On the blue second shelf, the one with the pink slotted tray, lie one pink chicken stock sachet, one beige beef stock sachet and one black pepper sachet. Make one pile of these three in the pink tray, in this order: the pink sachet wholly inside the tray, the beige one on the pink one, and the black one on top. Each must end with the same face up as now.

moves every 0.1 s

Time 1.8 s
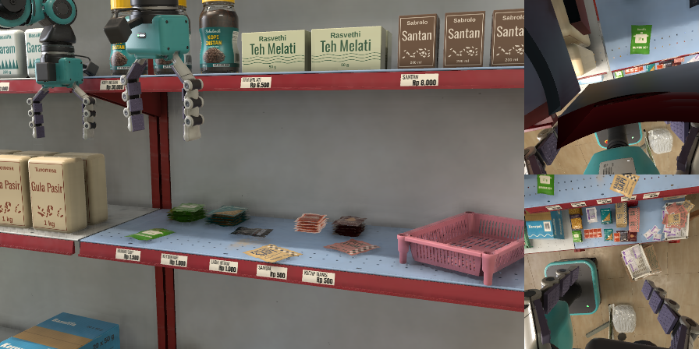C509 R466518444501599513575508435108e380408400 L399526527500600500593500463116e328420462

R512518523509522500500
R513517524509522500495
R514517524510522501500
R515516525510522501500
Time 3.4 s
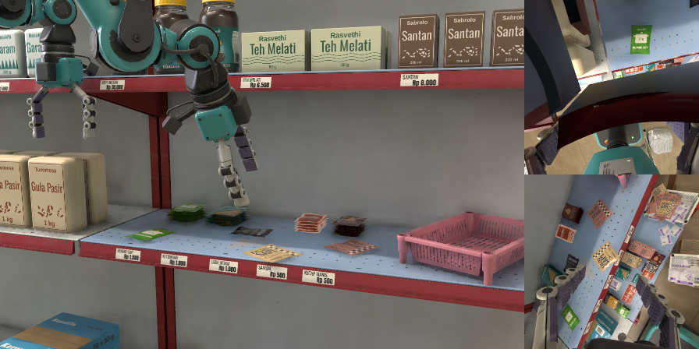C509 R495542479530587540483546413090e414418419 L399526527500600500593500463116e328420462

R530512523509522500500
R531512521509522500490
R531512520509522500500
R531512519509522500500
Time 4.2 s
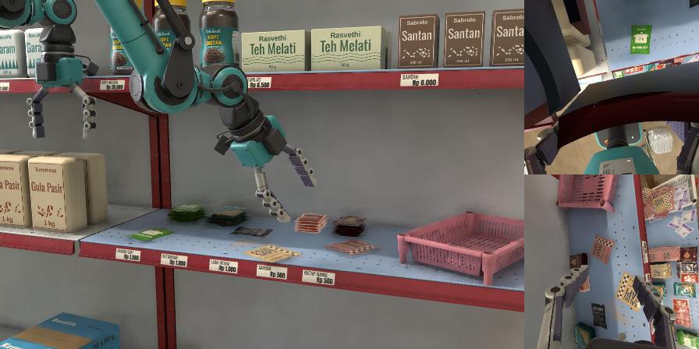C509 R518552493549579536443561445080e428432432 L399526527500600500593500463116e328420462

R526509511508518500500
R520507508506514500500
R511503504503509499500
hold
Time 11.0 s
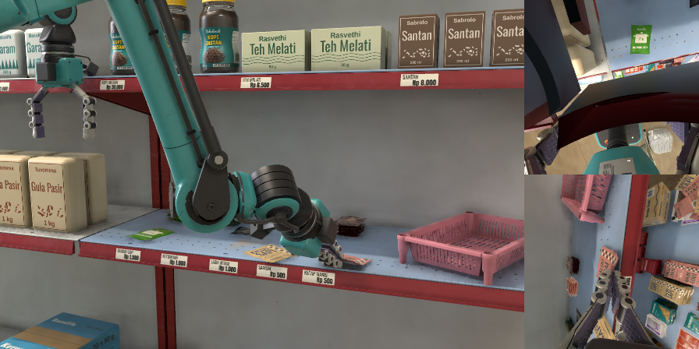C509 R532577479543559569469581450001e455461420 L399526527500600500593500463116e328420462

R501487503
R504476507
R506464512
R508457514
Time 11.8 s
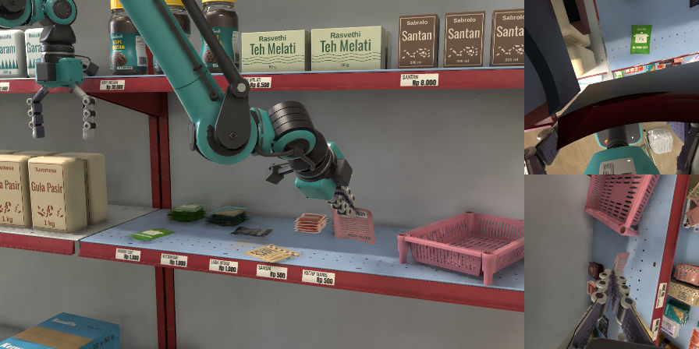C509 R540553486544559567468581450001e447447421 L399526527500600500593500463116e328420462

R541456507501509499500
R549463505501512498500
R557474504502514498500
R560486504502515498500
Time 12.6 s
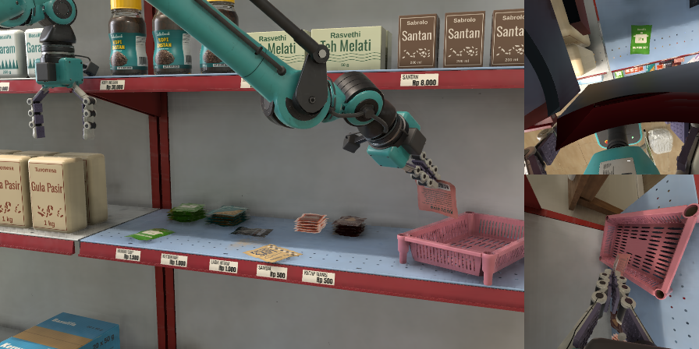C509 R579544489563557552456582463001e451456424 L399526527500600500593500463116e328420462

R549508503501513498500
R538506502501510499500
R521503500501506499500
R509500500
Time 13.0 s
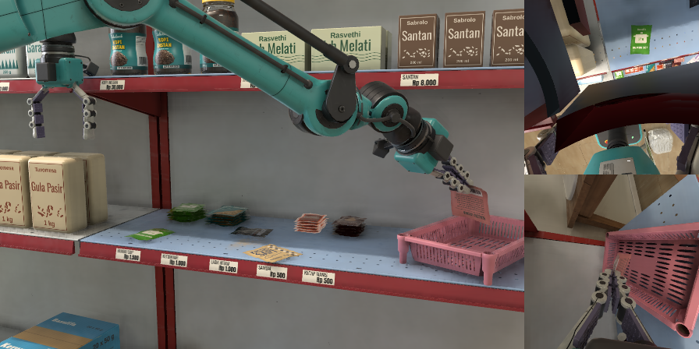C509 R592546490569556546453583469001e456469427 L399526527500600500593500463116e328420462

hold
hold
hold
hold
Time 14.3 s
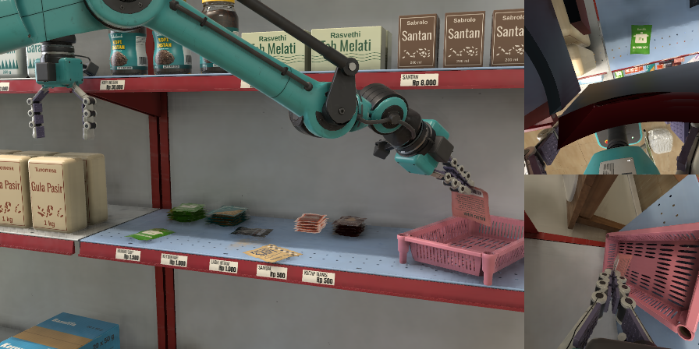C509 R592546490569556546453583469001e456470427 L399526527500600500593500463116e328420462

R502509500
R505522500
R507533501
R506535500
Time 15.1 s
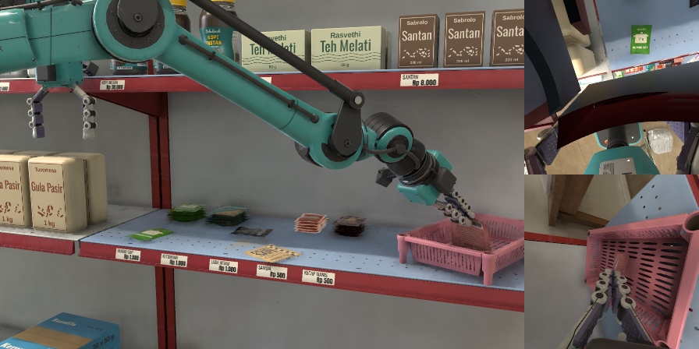C509 R592561488566561544449579466001e459480428 L399526527500600500593500463116e328420462

R486508491494500508500
R488509492494500508500
R490508493495500508500
R492506495496500506530
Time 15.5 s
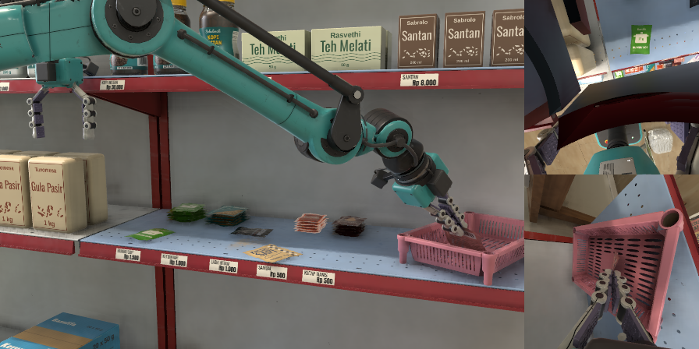C509 R588565485560570539442571461001e458479428 L399526527500600500593500463116e328420462

R495503497
R497500498
hold
hold
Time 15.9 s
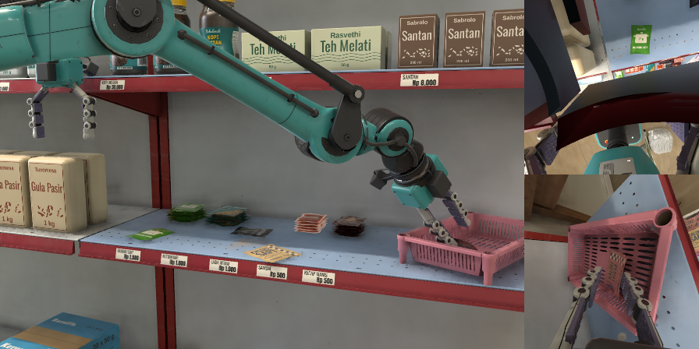C509 R587566485558572538440570460036e458479428 L399526527500600500593500463116e328420462

hold
hold
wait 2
R491488496
R481479492500499500507
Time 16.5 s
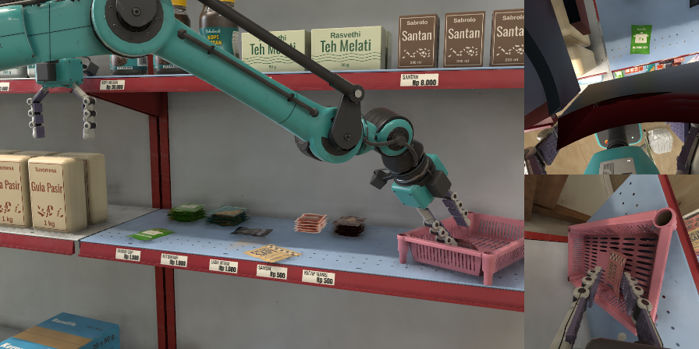C509 R587565485558572538440570460036e458478427 L399526527500600500593500463116e328420462

R467470492500495500500
R456467495499489501517
R449470503499483501500
R446475508498479501511
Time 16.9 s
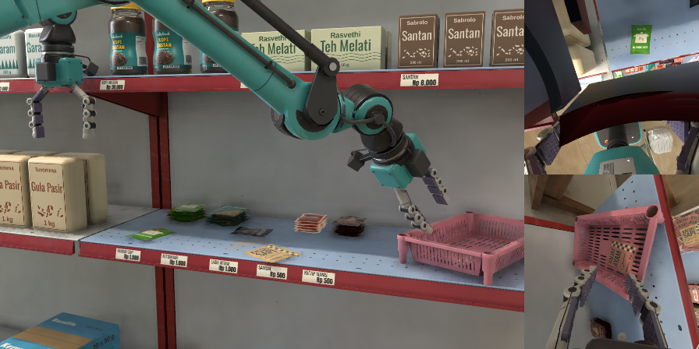C509 R574556483554572543444569454053e453460425 L399526527500600500593500463116e328420462

R444482512499477501500
R444487512499476501510
R443493511499476501500
R443499510499476501510
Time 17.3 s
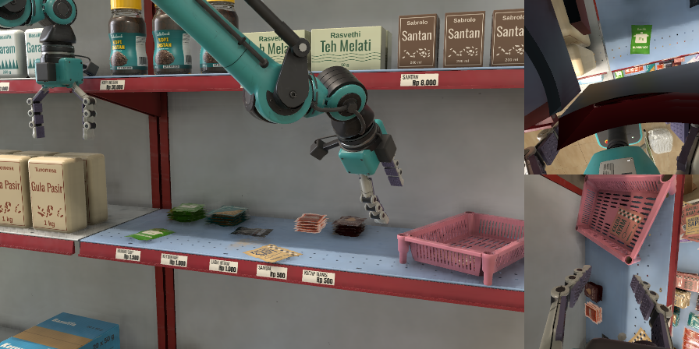C509 R555551487541573555458568440073e447449423 L399526527500600500593500463116e328420462

R443507509498476501500
R444513508498476501509
R444519506498475501500
R445523505499475502510
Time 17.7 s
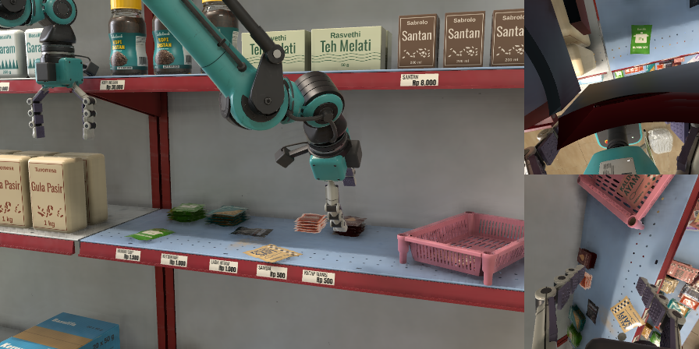C509 R536555490524575562476566429091e445446423 L399526527500600500593500463116e328420462

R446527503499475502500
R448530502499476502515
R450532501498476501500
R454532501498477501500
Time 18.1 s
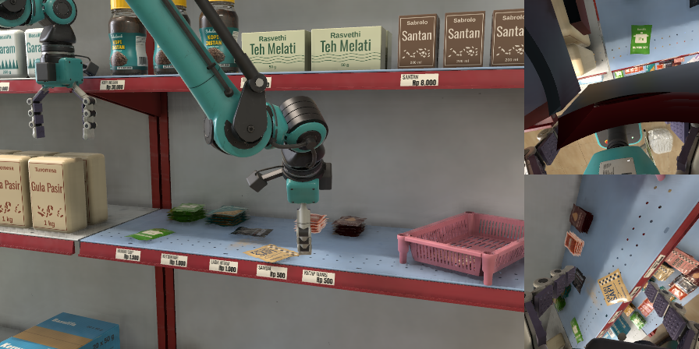C509 R519565492505576565496565424116e447449425 L399526527500600500593500463116e328420462

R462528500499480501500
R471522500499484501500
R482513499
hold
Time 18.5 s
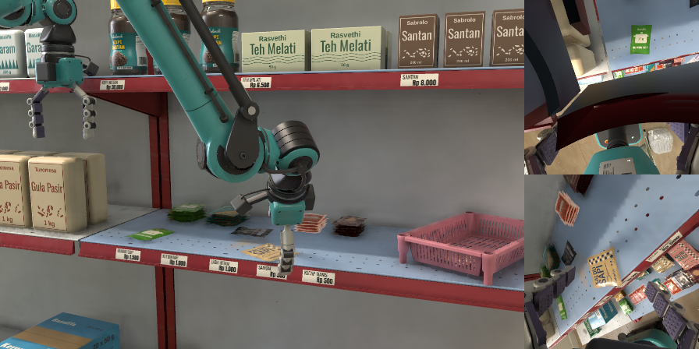C509 R508574492492576564511565424116e449454426 L399526527500600500593500463116e328420462

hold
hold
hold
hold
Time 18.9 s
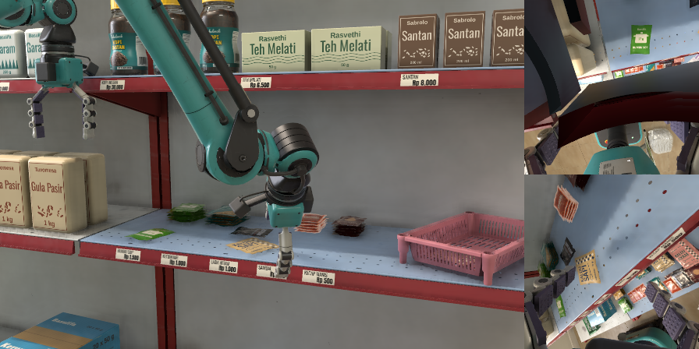C509 R507575492491577564511564424116e450455427 L399526527500600500593500463116e328420462

hold
R499498500
R496504504
R491515510
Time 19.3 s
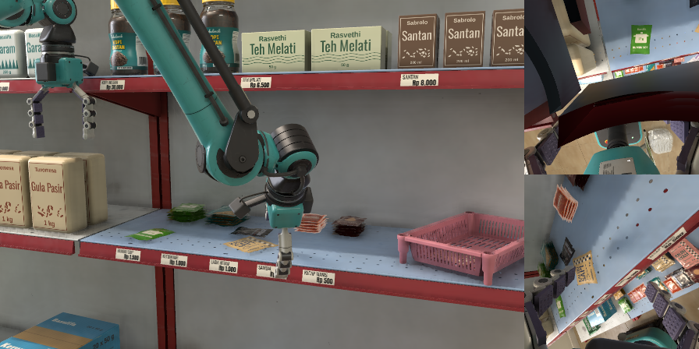C509 R507576493491577564511564424116e450455427 L399526527500600500593500463116e328420462

R486527516
R482536521
R483537519
R487532515
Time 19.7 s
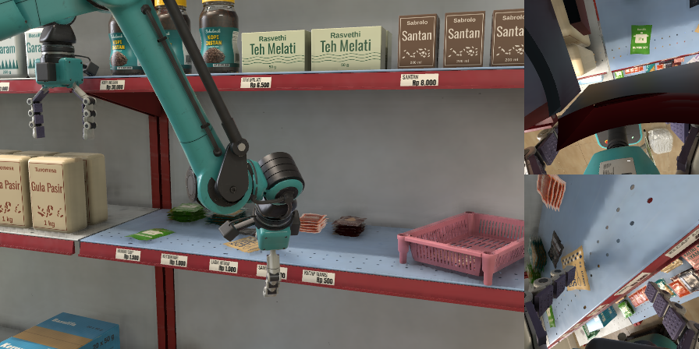C509 R501588499491576564511564424116e451463432 L399526527500600500593500463116e328420462

R491522505
R493511496502499501500
R492504486504499501500
R490503476506499501500
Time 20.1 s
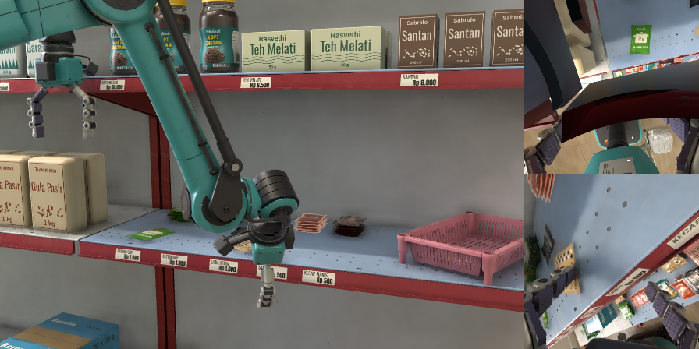C509 R499592498490574567511567427116e453468433 L399526527500600500593500463116e328420462

R489503472507500501500
R489502471507499501500
R491502476505499501500
R494501484 L499498499
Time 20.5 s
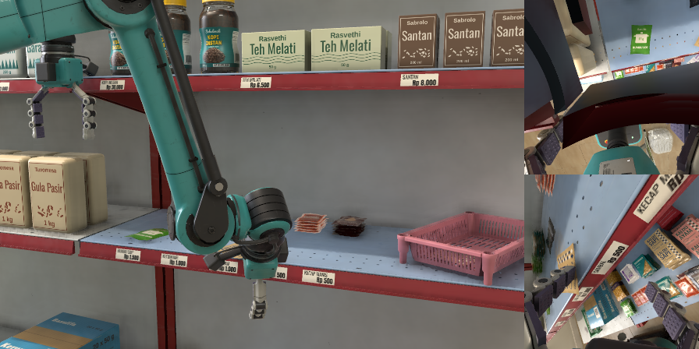C509 R496593491490568572510573432116e456470428 L399526527500600500593500463116e328420462

hold
hold
hold
hold
R498496500
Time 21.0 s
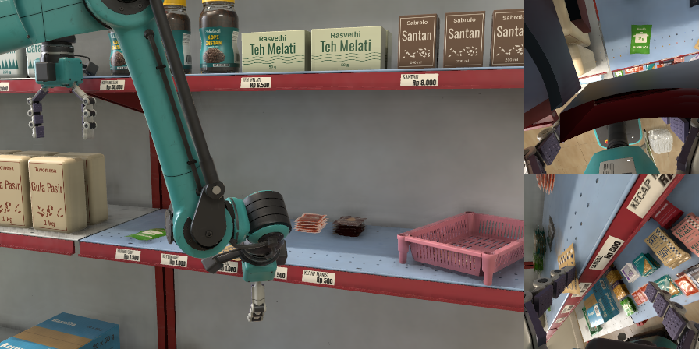C509 R495593489489568573510574433116e457471427 L399526527500600500593500463116e328420462

R496493503
R492491510495500498500
R488492515491500498500 L499498499
R488496514489500498500
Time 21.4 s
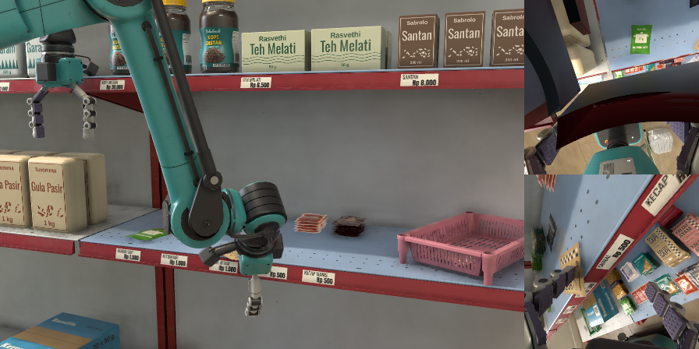C509 R493591492490571570511570430116e454467429 L399526527500600500593500463116e328420462

R492502509492500498500
R498503500497500499500
R501502493501500500500
R504502487504500501500
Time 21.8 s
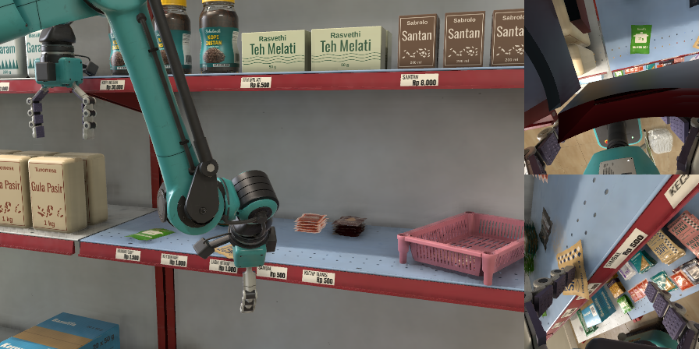C509 R491592494490575565511566426116e452465432 L399526527500600500593500463116e328420462

R505502483505500501500
R505501486
hold
R501500495 L499498500
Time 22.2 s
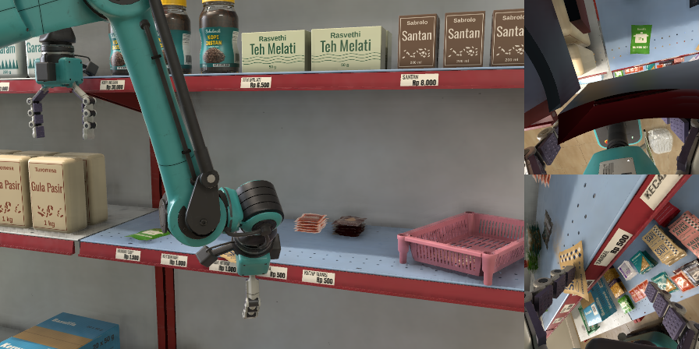C509 R493592490490572569511570429116e455467429 L399526527500600500593500463116e328420462

hold
hold
hold
hold
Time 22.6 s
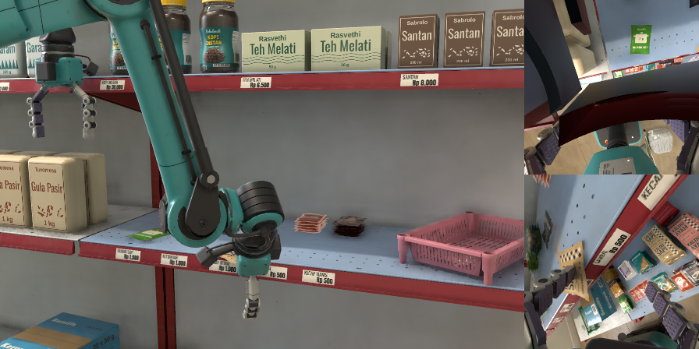C509 R493592490490572569511570429116e455467428 L399526527500600500593500463116e328420462

hold
hold
hold
hold
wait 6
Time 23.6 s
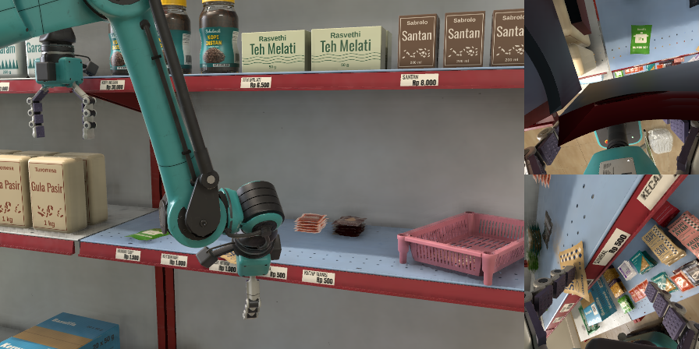C509 R493592490490572569511570429116e455467428 L399526527500600500593500463116e328420462

hold
hold
R500491499500500500500
R499482499502500500476
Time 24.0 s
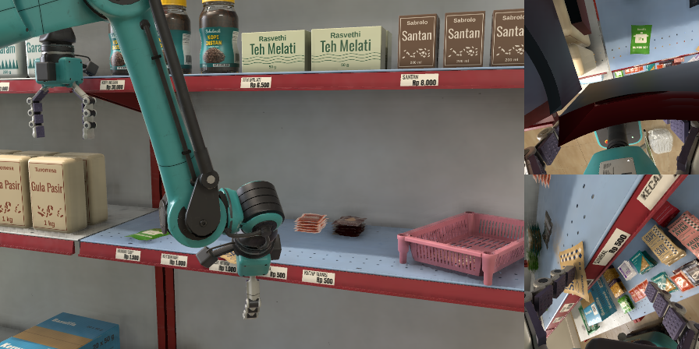C509 R493592489490572569511570429116e455467428 L399526527500600500593500463116e328420462

R499475500505500501500
R498474501508500501460
R498476503510500502460
R497478505511500502460 L499499499
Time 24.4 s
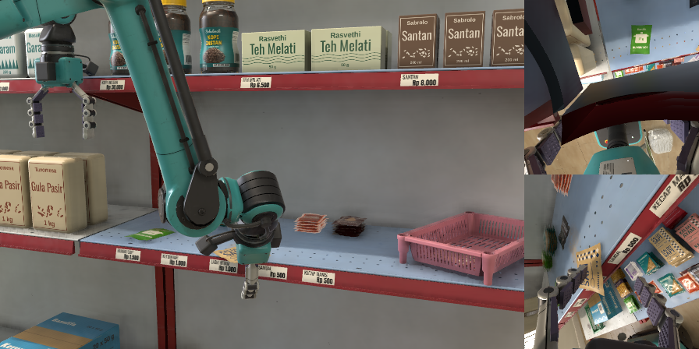C509 R493585490489566574510575435075e454463426 L399526527500600500593500463116e328420462

R496478509509500501460
R496479512507500501475
R497484510
R498490506
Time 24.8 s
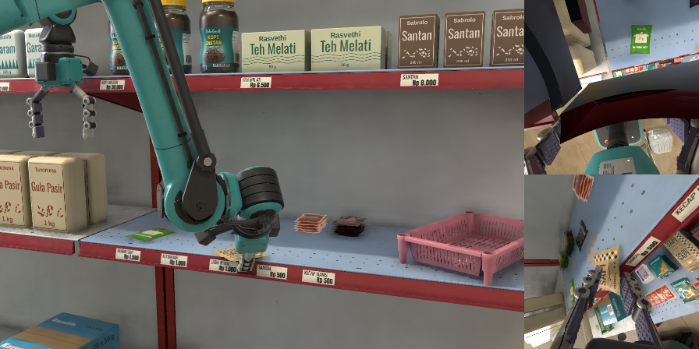C509 R492578493488559580509580441035e453461426 L399526527500600500593500463116e328420462

hold
R499497500501500500465
hold
hold
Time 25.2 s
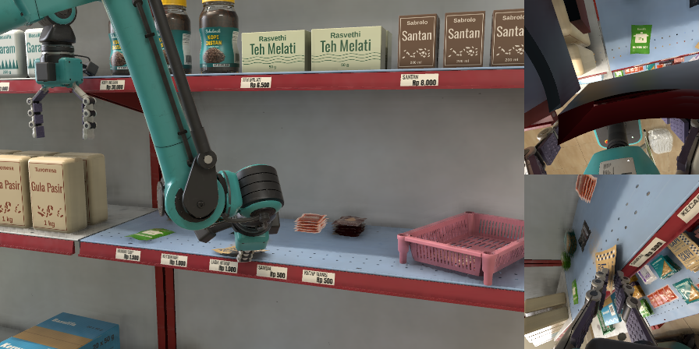C509 R492577494488559580509581442000e453461426 L399526527500600500593500463116e328420462

hold
R499497501
R498488507
R496478515
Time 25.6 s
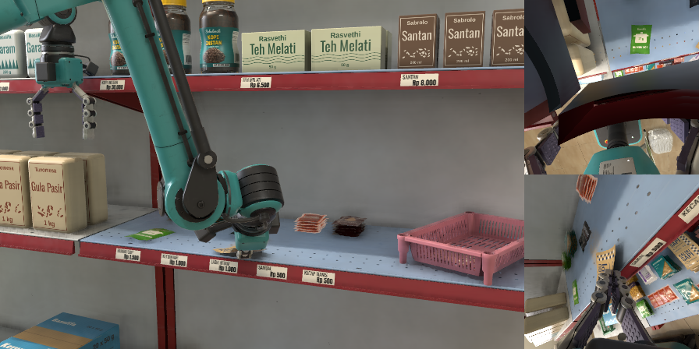C509 R492577494488558580509581442001e453460426 L399526527500600500593500463116e328420462

R495467522
R495461526
R500457528500503499500
R507456525501506499500
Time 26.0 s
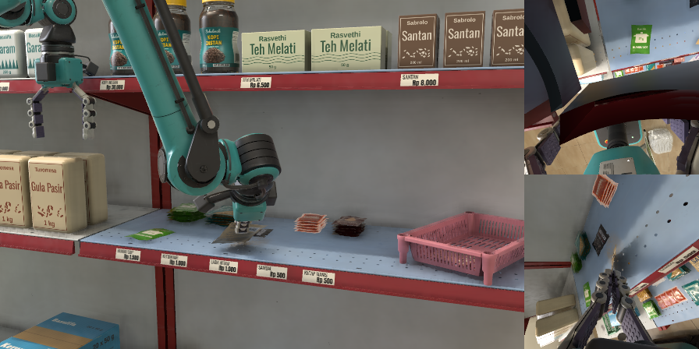C509 R491565503488559580509581441001e446451429 L399526527500600500593500463116e328420462

R523460516502512499500
R538466505503517499500
R549472496503521498500
R554477490503523498500
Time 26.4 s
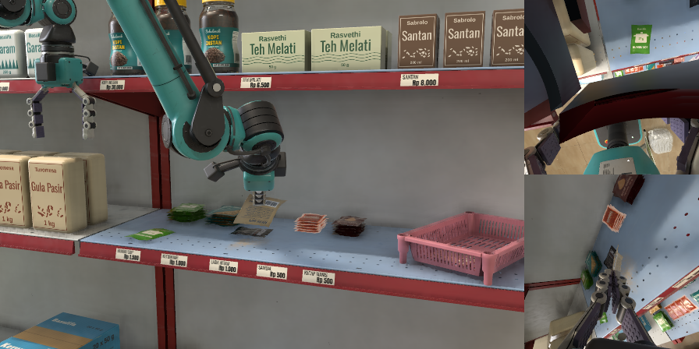C509 R502553506502558582500582442001e442444428 L399526527500600500593500463116e328420462

R556479488503524498500
R556480487503525498500
R556481488503525498500
R556482488503525498500
